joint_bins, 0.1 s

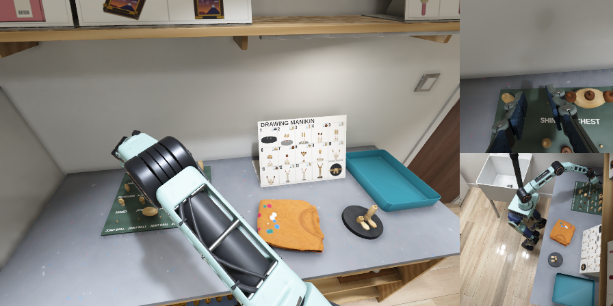R joints -52 62 -11 60 -23 21 46, 648 556 908, 62 29 -73, 41 -91 -1, 33. Torso joints 344. Base. Head 3 39. Camera 5 139 1492, 78 4 -63, 5 -100 0

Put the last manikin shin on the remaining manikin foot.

129 140 133 107 128 132 121 61 128 128 128 128 128 128
